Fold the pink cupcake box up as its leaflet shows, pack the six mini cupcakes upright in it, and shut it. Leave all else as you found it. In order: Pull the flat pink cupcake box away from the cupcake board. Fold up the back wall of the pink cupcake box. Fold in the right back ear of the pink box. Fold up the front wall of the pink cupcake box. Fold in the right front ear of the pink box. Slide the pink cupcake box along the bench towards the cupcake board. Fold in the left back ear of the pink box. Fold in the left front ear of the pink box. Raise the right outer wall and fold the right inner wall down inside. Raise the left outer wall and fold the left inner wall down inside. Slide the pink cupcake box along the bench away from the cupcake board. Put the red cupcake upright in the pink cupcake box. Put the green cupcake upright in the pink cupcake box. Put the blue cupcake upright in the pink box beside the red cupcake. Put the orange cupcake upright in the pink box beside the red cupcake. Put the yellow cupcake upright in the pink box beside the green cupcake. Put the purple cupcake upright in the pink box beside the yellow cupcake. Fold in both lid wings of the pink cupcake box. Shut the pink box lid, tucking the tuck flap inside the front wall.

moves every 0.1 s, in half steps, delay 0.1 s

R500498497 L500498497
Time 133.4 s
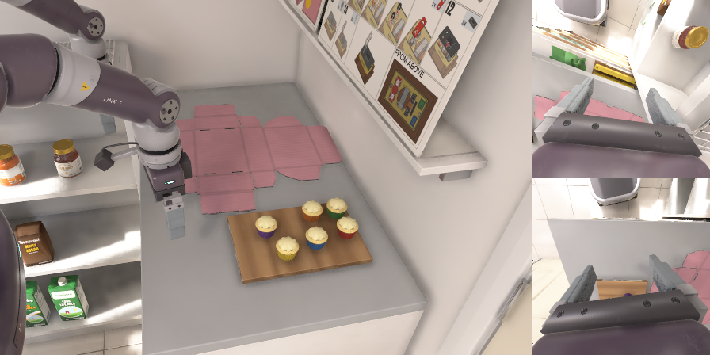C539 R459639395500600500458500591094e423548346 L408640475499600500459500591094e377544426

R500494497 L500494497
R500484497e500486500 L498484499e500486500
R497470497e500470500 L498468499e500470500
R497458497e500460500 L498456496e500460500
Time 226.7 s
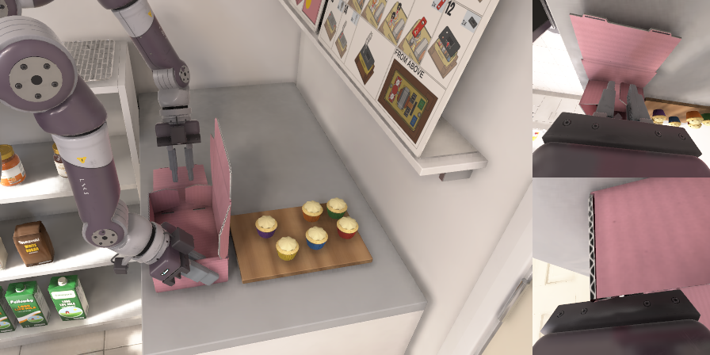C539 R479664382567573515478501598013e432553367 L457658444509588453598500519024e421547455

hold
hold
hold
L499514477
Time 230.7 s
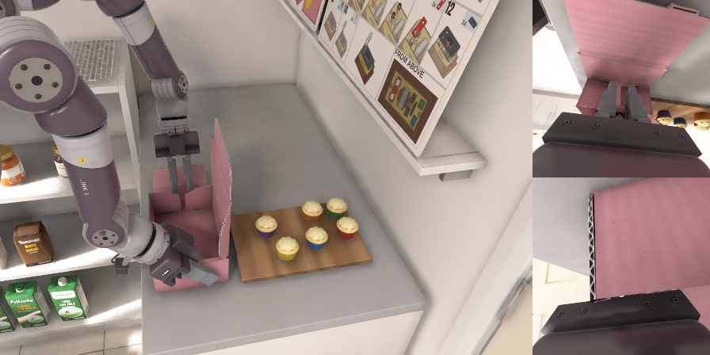C539 R480664382567573515478501597013e432554367 L457661439510588453598500520017e423548452

L474484513495472502500
L471488502494466503500
L470488499493464505496
L470488499494464503500
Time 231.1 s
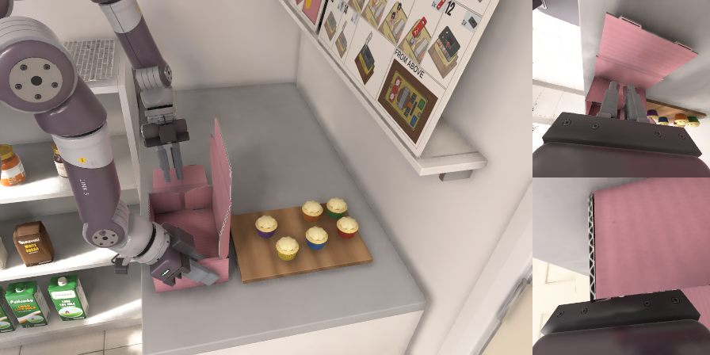C539 R480664382567573515478501597013e433554367 L451657442518586453592503540013e417543456

L469488501494464503497
L471490502494464503500
L471490502491464504500
L472490500491466504500
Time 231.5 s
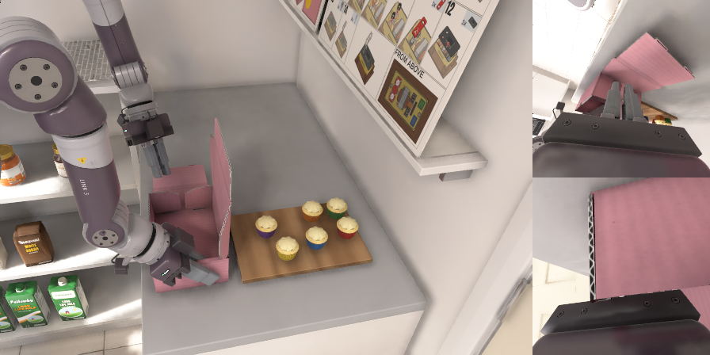C539 R480664382567573515478501597013e433554367 L445655443529585455577507564010e412539458

L475492500491466504500
L478494499489466503500
L480498498485468503503
L484500500484468505500
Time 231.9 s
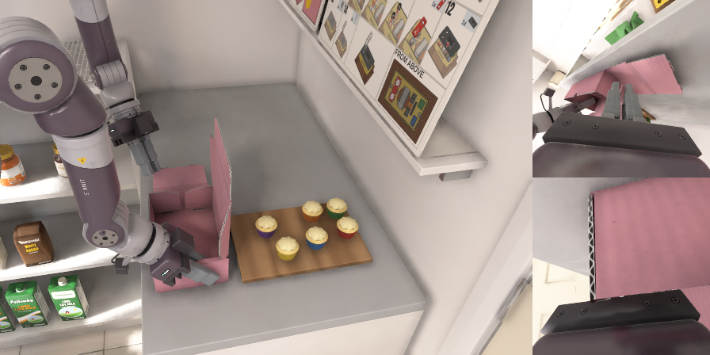C539 R480664382567573515478501597013e433554367 L440653443539582457557515580010e408537460

L485502498482468504494
L485502498483468502500
L485502498483468502500
L485502498482468504500
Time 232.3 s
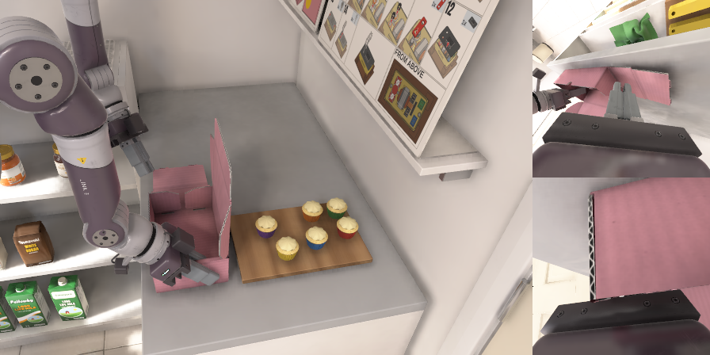C539 R480664382567573515478501597013e433554367 L437654443547577457536528589005e405540464

L486504497482470504500
L487504499483470502500
L487502499483468502495
R500504496508500498500 L487502499482468504500
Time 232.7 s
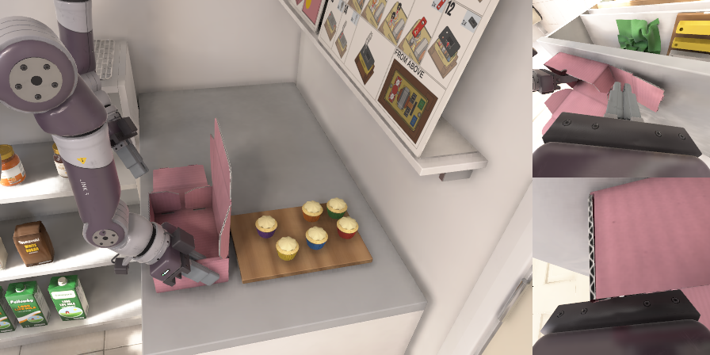C539 R480664382567573515478501597013e433554367 L434655443556572459513541590001e403543468

R501504494514500499500 L485504498481468501500
R501504494517500498500 L487508499482468499500
R501504494517500498500 L488512498483470497500
R501504494517500498500 L493522496487472490500
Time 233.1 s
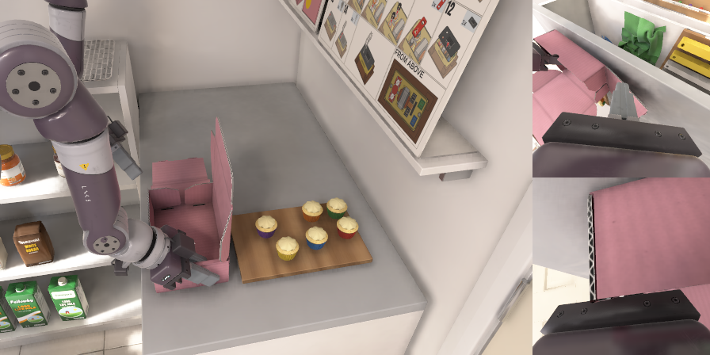C539 R480664381566572521478491597013e434554364 L432656444564567464491553584000e401548472

R502504492519500499500 L496532495493474484500
R501504494519500499500 L497522496497484489500
R501504494517500498500 L502508497498494495500
L522510498491496492500
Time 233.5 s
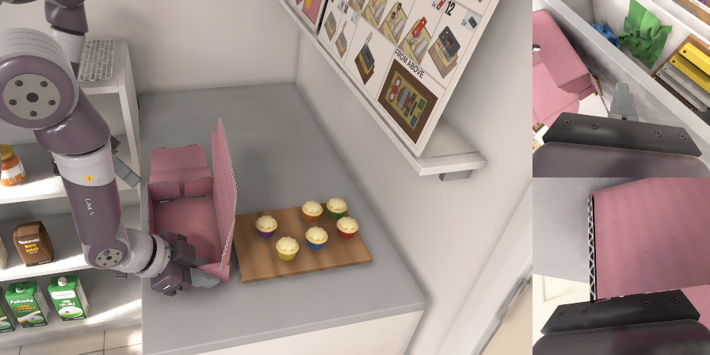C539 R480664380564571530479479595013e436554360 L431661443574560471483559579000e401560476

L539518499482494487500
L532512500487496490500
hold
L499498497
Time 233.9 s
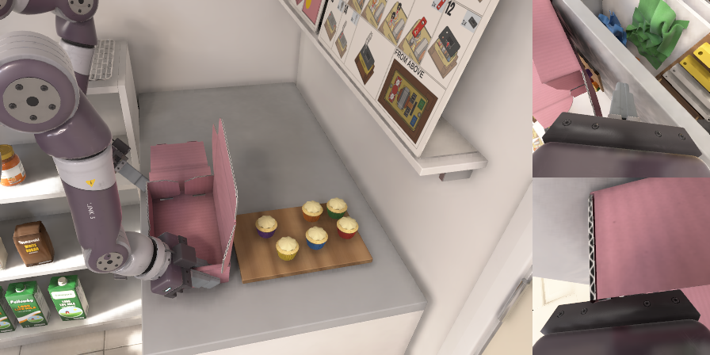C539 R480664380564570531479477595013e436554358 L437664443579553468485567573000e404567476

L497498498500500500500
hold
hold
L537500500
